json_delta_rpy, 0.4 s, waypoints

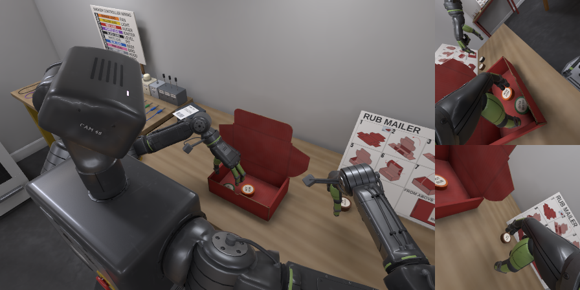R 497 -300 141, 4 -10 -99, 90 43 -1, 76, tips 15 1 125, 23 92 126, 7 92 126, -10 40 66, -21 39 59. L 437 51 91, 5 0 -100, -1 100 0, 77, tips 16 0 124, 24 -91 125, 6 -92 125, -10 -40 61, -22 -40 55. Base. Camera -103 -349 797, 60 49 -64, 59 -80 -6

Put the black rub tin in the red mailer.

{"right": {"position": {"x": 41.5, "y": -42.6, "z": -5.6}, "rotation": {"roll": -1.2, "pitch": -0.5, "yaw": -24.7}, "thumb": {"thumb_x": 0.1, "thumb_y": -0.6, "thumb_z": -0.1}, "middle": {"middle_x": 0.0, "middle_y": 0.1, "middle_z": 0.0}, "ring": {"ring_x": -0.1, "ring_y": 0.1, "ring_z": 0.2}, "little": {"little_x": 0.4, "little_y": 0.0, "little_z": 0.0}}, "left": {"position": {"x": -6.4, "y": 57.6, "z": 39.9}, "rotation": {"roll": 0.1, "pitch": -0.8, "yaw": 6.5}, "grip": 0.78, "thumb": {"thumb_x": -0.1, "thumb_y": -1.9, "thumb_z": 0.0}, "index": {"index_x": 0.0, "index_y": -0.5, "index_z": 0.0}, "middle": {"middle_x": 0.0, "middle_y": 0.4, "middle_z": 0.1}, "ring": {"ring_x": 0.1, "ring_y": 0.8, "ring_z": 3.4}, "little": {"little_x": 1.3, "little_y": 0.8, "little_z": 5.3}}, "base": {"forward": 0.0, "left": -0.1, "turn_left": 0.0}}
